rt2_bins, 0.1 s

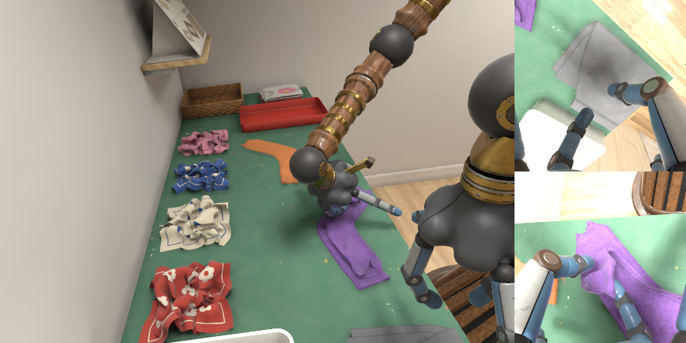R 516 -128 45, -48 -49 -73, 50 53 -69, 34, tips 0 -26 179, 146 0 158, 0 27 180, -146 0 157. L 517 361 229, 0 0 -100, -99 10 0, 35, tips 0 28 179, 146 0 157, 0 -27 178, -143 0 160. Base. Camera 769 649 644, -1 -85 -52, -99 7 -10

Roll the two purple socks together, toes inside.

0 129 129 131 131 126 128 211 128 128 128 128 128 128 128 127 127 128 128 128 128 128 128 128 128 128 209 128 128 128 128 128 128 128 128 128 128 128 128 128 128 128
